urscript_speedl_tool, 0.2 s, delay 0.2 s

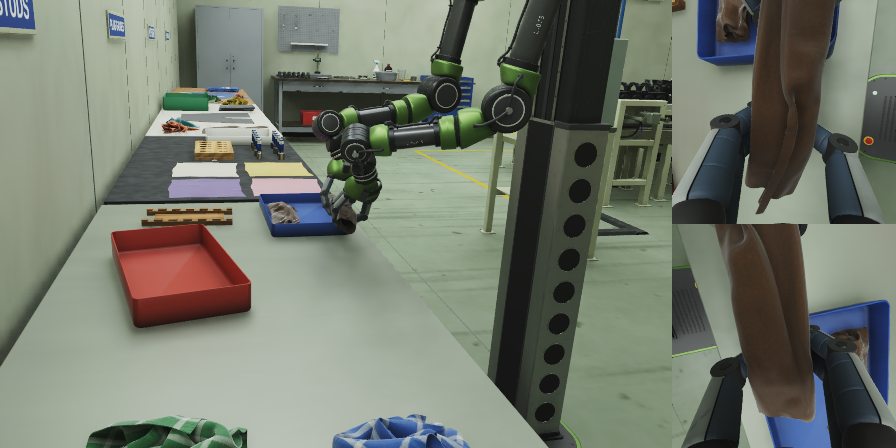R 12 428 1568, -18 94 -30, -97 -22 -12, 4, tips 0 -11 146, 12 10 147, -12 9 146. L 34 429 1465, -39 86 33, 92 34 19, 3, tips 0 11 146, 12 -11 147, -12 -9 146. Base. Camera 1316, 1 29 96, 100 -4 0

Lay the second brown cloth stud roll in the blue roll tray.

speedl(in_tool([0.000, 0.000, 0.000, 0.00, 0.00, 0.00]), a=5) # right
rq_move(255) # right
set_thumb([0.000, 0.000, 0.000]) # right
set_index([0.000, 0.000, 0.000]) # right
set_middle([0.000, 0.000, 0.000]) # right
speedl(in_tool([0.000, 0.000, 0.000, 0.00, 0.00, 0.00]), a=5) # left
rq_move(254) # left
set_thumb([0.000, 0.000, 0.000]) # left
set_index([0.000, 0.000, 0.000]) # left
set_middle([0.000, 0.000, 0.000]) # left
set_base([0.003, -0.021, -0.01])
